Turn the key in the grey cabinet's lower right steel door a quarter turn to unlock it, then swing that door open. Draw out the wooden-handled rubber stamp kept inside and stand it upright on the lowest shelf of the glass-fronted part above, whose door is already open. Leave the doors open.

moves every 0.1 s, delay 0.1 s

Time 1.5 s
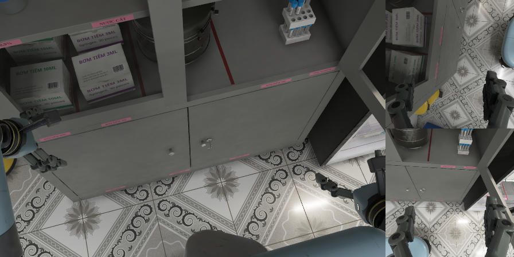C566 R582701318489564576595486526104e645634228 L421704336517592536536528411104e429679242

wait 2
R502503502500502502500
R504508506500504504500
R506513510500506507500
R508518514500508511500
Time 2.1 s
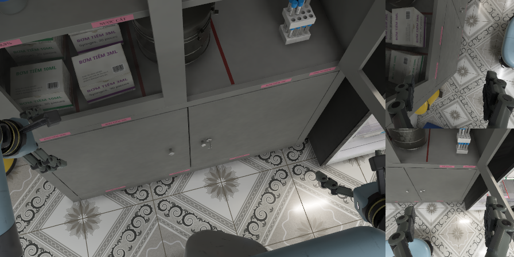C566 R583703319489564576597489523104e644635227 L421704336517592536536528411104e429679242

R510523517500511514500
R512528521500514517500
R512531524500516521500
R512534527500518525500
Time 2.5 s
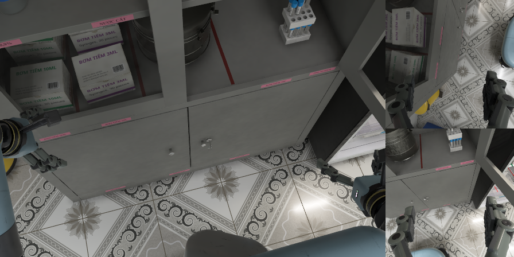C566 R587713327489562578599510507104e639643226 L421704336517592536536528411104e429679242

R510537529500520529500
R507539531500521533500
R503539532500522536500
R497538533500522539500
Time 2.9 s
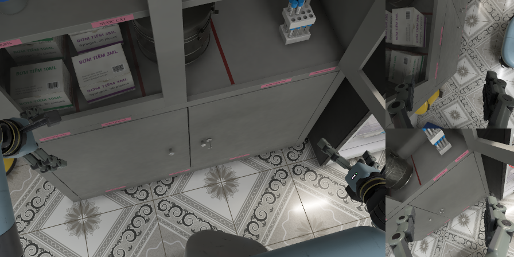C566 R590728339485557581585549481104e629657228 L421704336517592536536528411104e429679242

R490537533499522543500
R482536534500522545500
R474532534500521547500
R465528533500520548500
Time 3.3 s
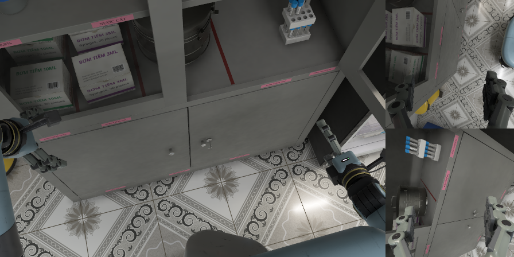C566 R585743353479547586534586461104e613672237 L421704336517592536536529411104e429679242

R458522531500518549500
R450517530500516549500
R445510529500514548500
R442504528500511546500
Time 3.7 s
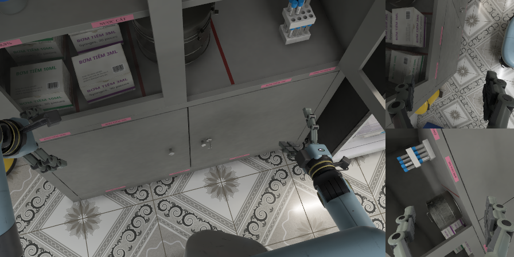C566 R567752365474531591464585461104e592682251 L421704336517592536536529411104e429679242

R441498525500509544500
R442494521500507541500
R444490517500506537500
R448487515500504533500
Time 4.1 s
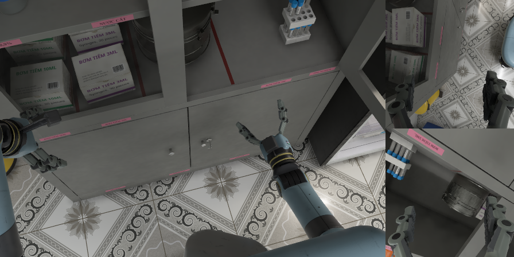C566 R544751375472515595418548469104e573684266 L421704336517592536536528411104e429679242

R453486512500503529500
R460486509500502524500
R468488506500501519500
R475490504500500515500
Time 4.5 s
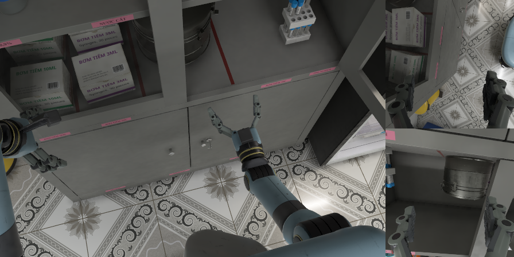C566 R526746379473504596405512473104e560682276 L421704336517592536536528411104e429679242

R483493502500500510500
R491496501500500505500
hold
hold
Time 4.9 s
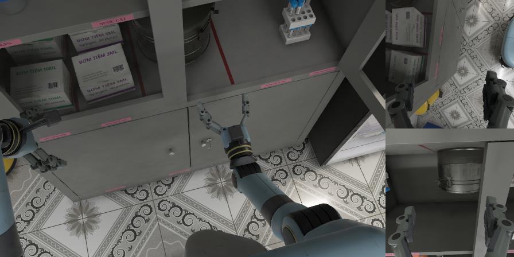C566 R520743380473501596404501473104e555680280 L421704336517592536536528411104e429679242

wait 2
R500503500e500504500 L500503499e500504500
R500508500e500509500 L500508499e500509500
R500515500e500516499 L500515499e500515500
R500519500e500520499 L500519500e500520500
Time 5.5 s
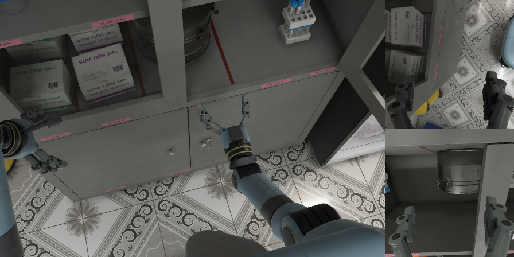C566 R519745380473501596404501473104e555681280 L421705336517592536536528411104e429681242

R500524499e499521505 L500524500e500523500
R500528499e496515519 L500528500e501523499
R500526500e497516515 L500526500e501523499
R501523501e499520506 L500523500e500522500
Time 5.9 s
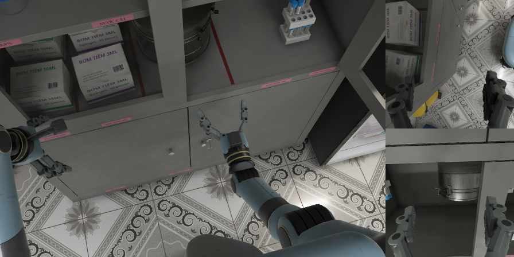C566 R519754379473501596404501473104e554688283 L421715336517592536536528411104e429689241

R501522500e500523499 L500520500e500522501
R500523499e500523500 L500521499e500523500
R499522500e501525495 L500521500e499523501
R500522500e501526495 L500522500e500523500
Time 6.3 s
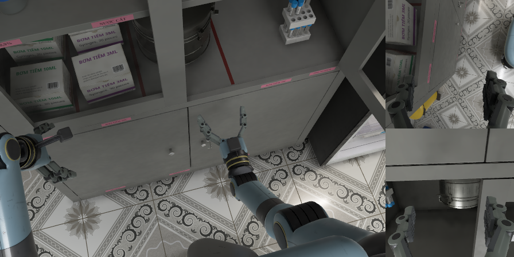C566 R520762379473501596404501473104e554697285 L421723336517592536536528411104e429698241

R500523499e500524498 L500522500e500523500
R500522499e501525497 L501522499e500523500
R500522500e500524498 L500522500e500523500
R500521500e501525495 L500521500e499523501
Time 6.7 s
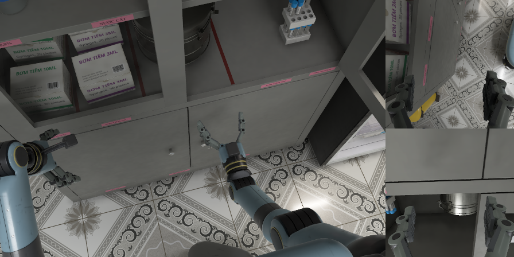C566 R519773379473501596404501473104e554706284 L421733336517592536536528411104e429707241

R500522500e501525497 L500522500e499523501
R500522500e501525496 L500522499e499523500
R500522499e501525497 L500523499e499523500
R500523500e500524499 L500523500e499523500
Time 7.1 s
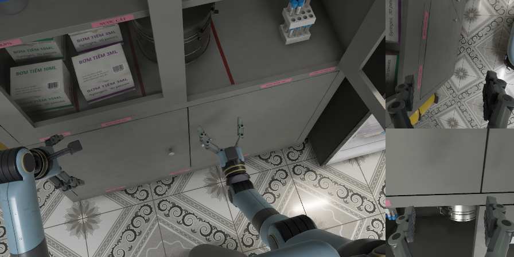C566 R520782379473501596404501473104e554716282 L421742336517592536536528411104e429716241

R500524499e500525498 L500523500e499524501
R500523500e501525497 L500523500e499524501
R500522500e501526495 L500521500e499523501
R500521500e501526495 L500521500e499523501
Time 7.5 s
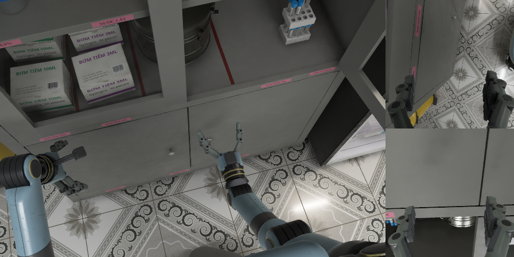C566 R520791379473501596404501473104e555726282 L421752336517592536536528411104e428726241

R500519500e502527491 L500519500e498523501
R500515500e503528485 L500515499e497522502
R500509500e502520489 L500509500e498516502
Re501509495
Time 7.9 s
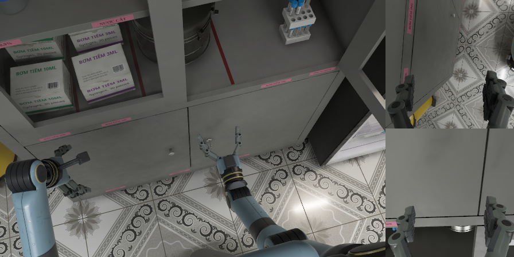C566 R519799380473501596404501473104e555737278 L421759336517592536536528411104e427735242

hold
hold
hold
hold
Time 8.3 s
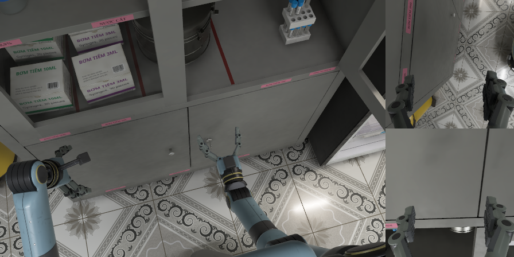C566 R519800380473501596404501473104e556739277 L421760336517592536536529411104e427737242

hold
R500501500 L501501499
R500505500e500505500 L501505499e500505500
R500510500e500511499 L500510499e500511500
R501516499e500518498 L500516500e499517500
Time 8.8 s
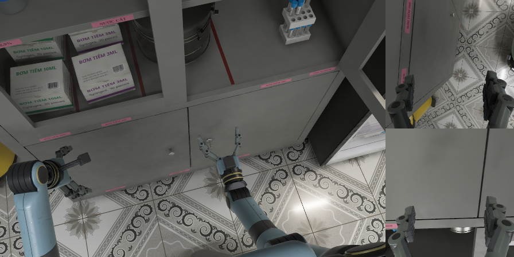C566 R519800380473501596404501473104e555739277 L421760336517592536536528411104e427737242

R500520499e500521499 L500520500e499520500
R500526499e499523503 L500525500e499523500
R500530500e498523508 L500529499e500525499
R500529500e499524506 L500528500e500525499
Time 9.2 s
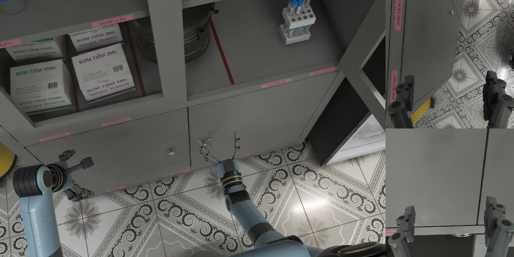C566 R520809379473501596404501473104e555747277 L421769335517592536536528411104e427745242

R501525499e500525499 L500525499e499524500
R500522499e501525495 L500522500500500500500e498523501
R500523499e500525496 L500522499e498523501
R500523500e500525497 L500524500e498524501
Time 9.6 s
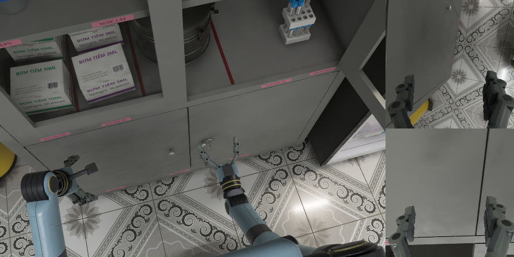C566 R520819379473501596404501473104e555757278 L421780335517592536536528411104e427755241

R500524500e500525497 L500524499e498524500
R500524500e500525497 L500524500e498524500
R500524499499500500500e500525497 L500524499e498524500
R500522499e500524497 L500523500e498523501
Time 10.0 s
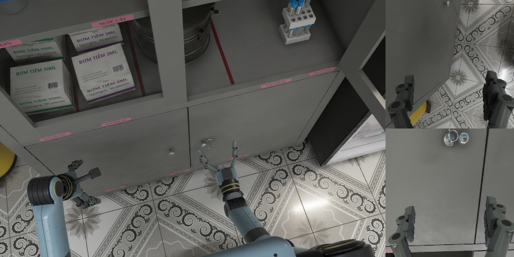C566 R520828379473501596404501473104e555767277 L421788335517592536536528411104e426765241

R500520499e500523497 L500520500e498522501
R500522500e500523499 L500521500e498522501
R500522500e500524499 L500522499e497523501
R500522500e500524498 L500522499e497523501
